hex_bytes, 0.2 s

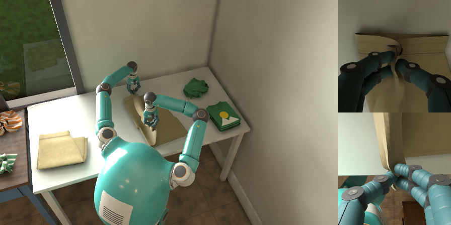R -61 1400 1102, 1 100 0, 92 -1 38, 0, tips 0 -5 145, 12 8 145, -12 8 146. L -205 1509 1494, 0 100 -1, 92 1 39, 0, tips 0 10 145, 12 -7 146, -12 -8 146. Base. Camera 1608, 3 76 65, 100 -4 0

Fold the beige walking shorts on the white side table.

804803805800800800FFF800800800800800800800800800800800800800800800FFF800800800800800800800800800800800800
